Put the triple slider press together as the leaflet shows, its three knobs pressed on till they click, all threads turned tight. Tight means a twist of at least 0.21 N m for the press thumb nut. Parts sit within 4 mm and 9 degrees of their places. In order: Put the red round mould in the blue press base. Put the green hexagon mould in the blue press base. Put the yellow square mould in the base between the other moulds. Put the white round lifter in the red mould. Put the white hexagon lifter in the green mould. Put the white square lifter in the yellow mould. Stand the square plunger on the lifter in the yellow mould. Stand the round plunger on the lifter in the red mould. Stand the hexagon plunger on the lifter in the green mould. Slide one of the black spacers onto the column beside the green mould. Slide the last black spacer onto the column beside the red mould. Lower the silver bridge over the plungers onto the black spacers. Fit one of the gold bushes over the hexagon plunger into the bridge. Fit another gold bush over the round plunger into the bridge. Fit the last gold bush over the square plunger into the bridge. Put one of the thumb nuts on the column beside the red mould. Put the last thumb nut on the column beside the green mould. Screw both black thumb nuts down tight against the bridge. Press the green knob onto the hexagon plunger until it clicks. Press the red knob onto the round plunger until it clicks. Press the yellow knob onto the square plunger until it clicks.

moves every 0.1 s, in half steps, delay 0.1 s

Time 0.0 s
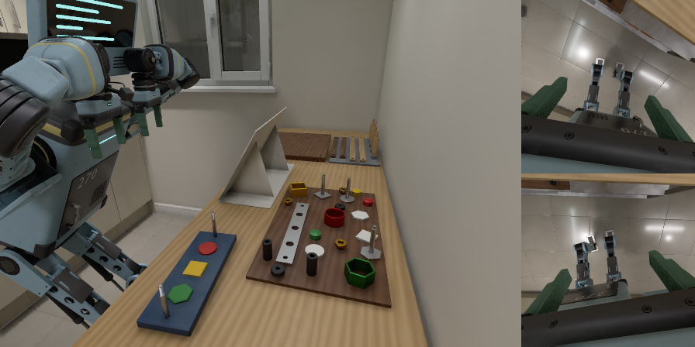C523 R399556424500600500498500400110e407518349 L407557478500600500498500400110e420517553

hold
R498494500e523518511 L500494500e505504497
R498478500500500498500e554542528 L498478500e512502491
R500462502e564544542 L498462500500500498500e512490489
R499454502e553534549 L500454500e506478490
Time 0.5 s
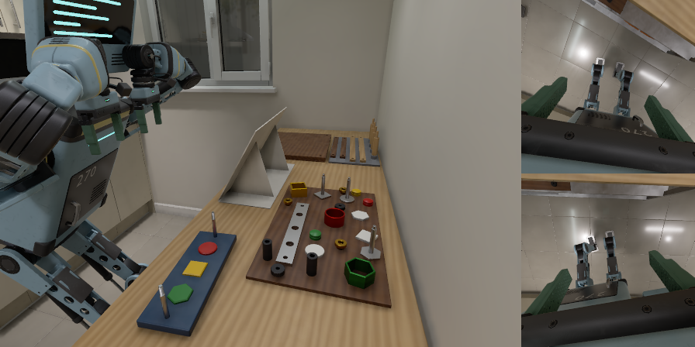C523 R399552424501600500498500400110e412522352 L407554478501600500498500400110e421517552

R498456500e535518541 L500456500e502476493
R500466500e511496520 L500466500e502480493
R502484500e499488502 L502482500500500502500e505496497
R502500500499500502500 L502498500e506508499
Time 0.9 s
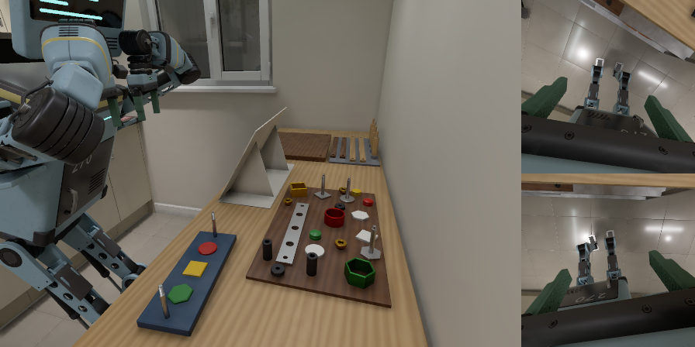C523 R399543425501600500498500400110e420526360 L407544478501600500498500400110e422513551

R502504500 L502504500e505510497
hold
hold
hold
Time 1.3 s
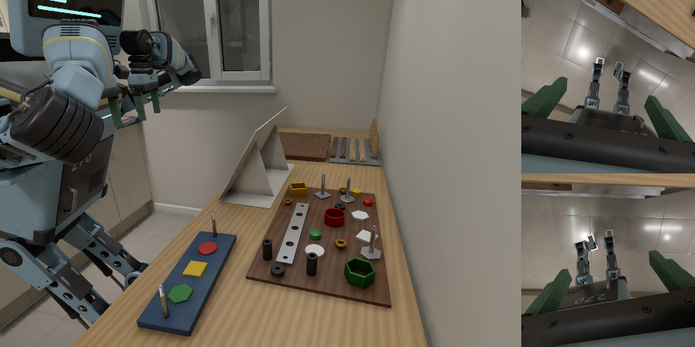C523 R399544424499600500498500400110e420525359 L407545478500600500498500400110e423514550

L500500500 B501501500
B503503499
B506507497
B510511495
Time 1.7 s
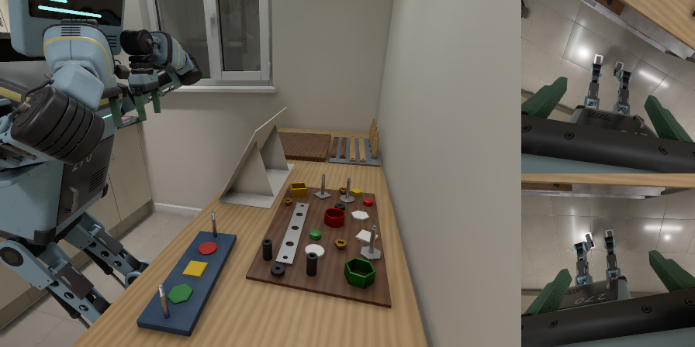C523 R400544425500600500498500400110e420525360 L408545479501600500498500400110e423514551

B514514494
B517517493
B520520492
B523523490
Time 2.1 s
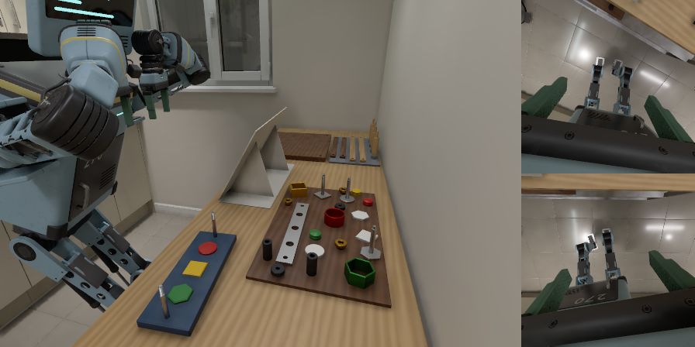C523 R406544430500600500496500400110e424525364 L415545484500600500496500400110e431514555

B525526489
B527529488
B530531487
B532533486
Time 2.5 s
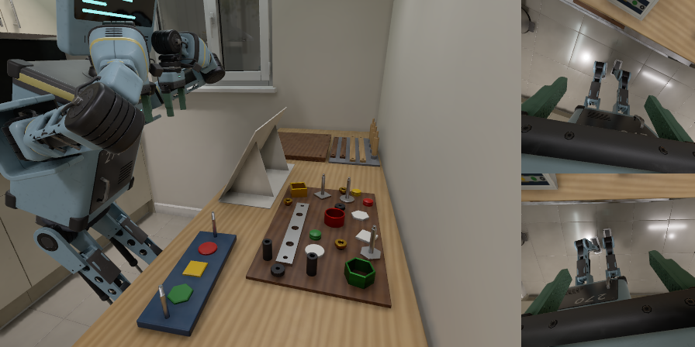C523 R416544440500600500492500400110e432525372 L427545493501600500492500400110e445514563

B534534485
B535536485
B536537484
B537537484
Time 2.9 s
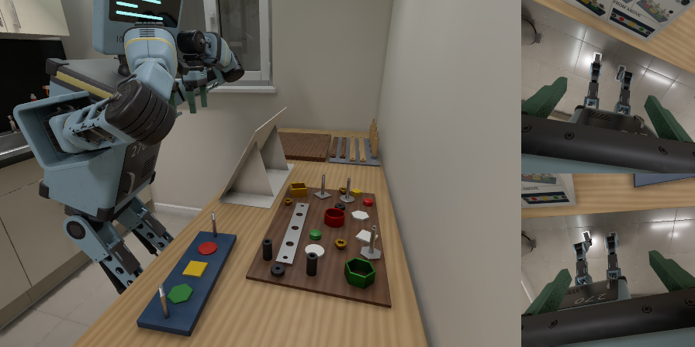C523 R431544451500600500488500401110e443525383 L444545504500600500488500401110e464514572

B537538484
B536537484
B537537484
B536537485
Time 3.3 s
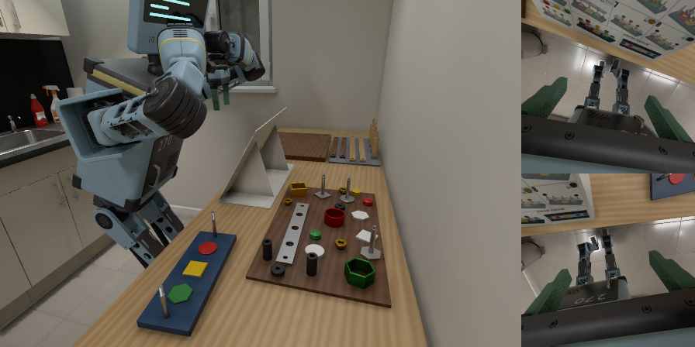C523 R447544462500600500483500401110e456525394 L463545514500600500483500401110e487514582

B535536485
B534534485
B532533486
B530531487
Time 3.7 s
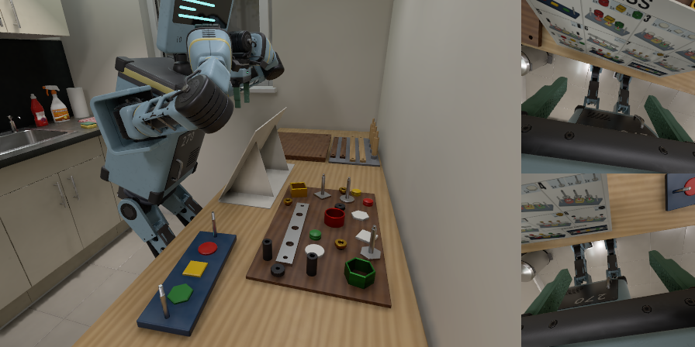C523 R463544473499600500478500402110e469525403 L481545524500600500478500402110e508514590

B528529488
B525526489
R499500498 B522523490
B520520491
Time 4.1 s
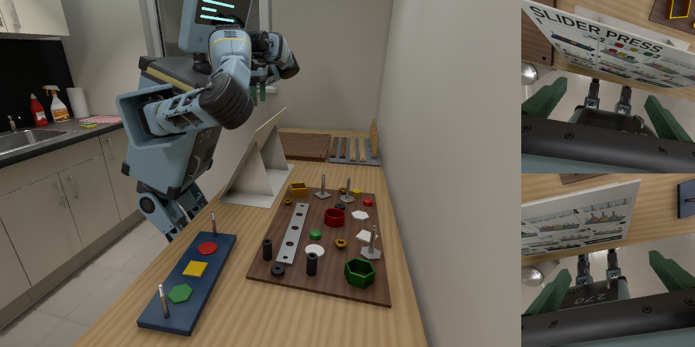C523 R476544480499600500475500403110e479525411 L496545531500600500475500403110e526514596

B517517493
B514514494
B510511495
B507507497
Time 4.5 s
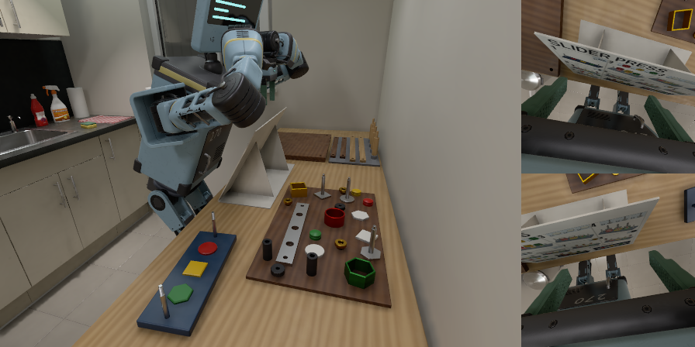C523 R483544484499600500473500404110e486525415 L505545534500600500473500404110e537514599

B503503499
hold
hold
hold
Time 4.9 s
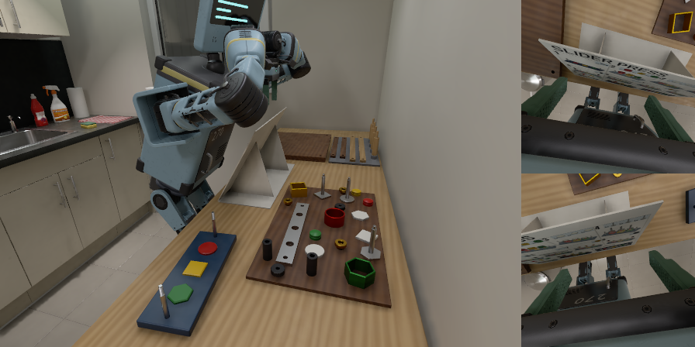C523 R484544484499600500472500404110e487525416 L506545534500600500472500404110e539514600

hold
hold
E491506
E472518
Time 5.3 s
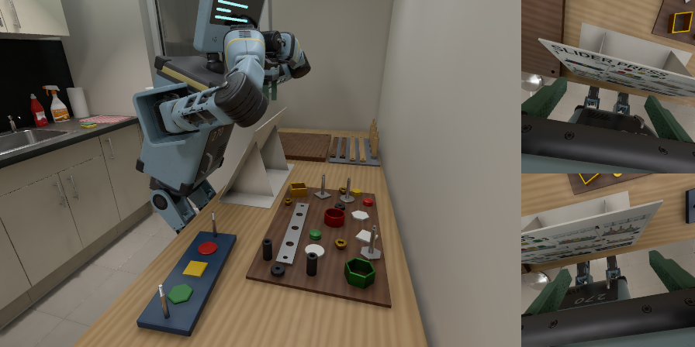C523 R484544485499600500472500404110e487525416 L506545535500600500472500404110e539514600

E455530
E452531
hold
hold
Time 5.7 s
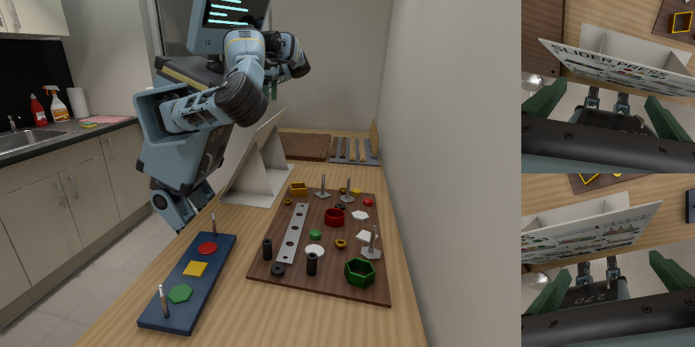C523 R484544485499600500472500404110e487525416 L506545535500600500472500404110e539514600

hold
hold
hold
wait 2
Re493492495
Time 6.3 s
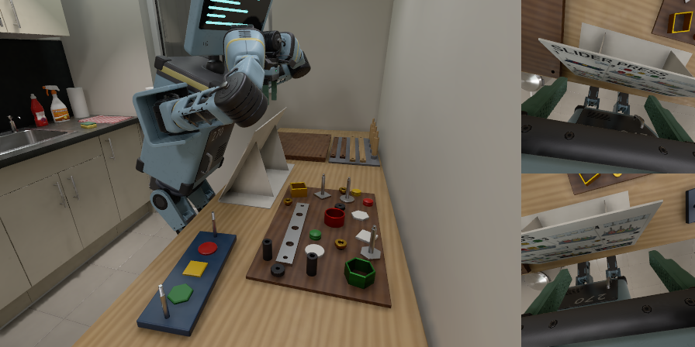C523 R484544485499600500472500404110e487525416 L506545535500600500472500404110e539514600

Re479474484
Re465458480
Re458452478
Re456450482
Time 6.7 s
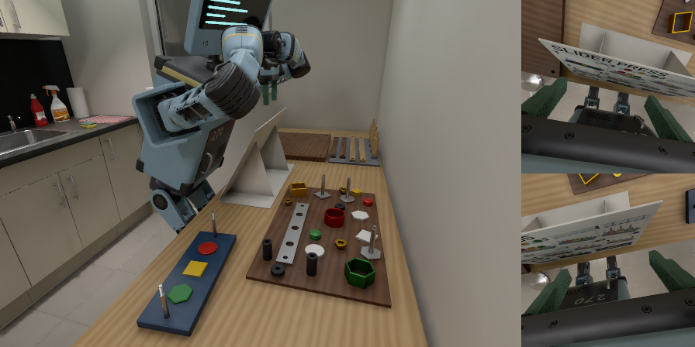C523 R484543485500600500472500404110e483520414 L506545535500600500472500404110e539514600

Re456452485
R502498499e456454488
Re457456492
Re455454494
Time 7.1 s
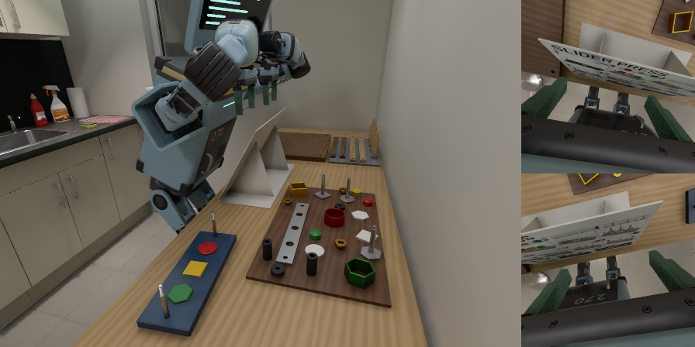C523 R484544485499600500472499404110e474510411 L506545535500600500472500404110e539514600

Re456456498
Re469468500
hold
hold
